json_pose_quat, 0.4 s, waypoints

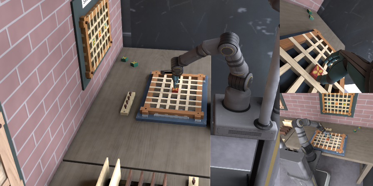R 399 -123 74, 0 0 -100, 0 -100 0, 43, tips 12 12 104, 17 67 105, 3 67 105. Base. Camera 285 1535 1072, 16 -83 -54, -98 -18 -2
{"arm": {"position": [0.399, -0.123, 0.074], "rotation": [0.001, 1.000, -0.001, 0.000], "gripper": 0.043, "thumb": [0.012, 0.012, 0.104], "index": [0.017, 0.067, 0.105], "middle": [0.003, 0.067, 0.105]}, "base": [0.000, 0.000, 0.000]}

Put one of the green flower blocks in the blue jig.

{"arm": {"position": [0.399, -0.123, 0.140], "thumb": [0.013, 0.012, 0.104]}}
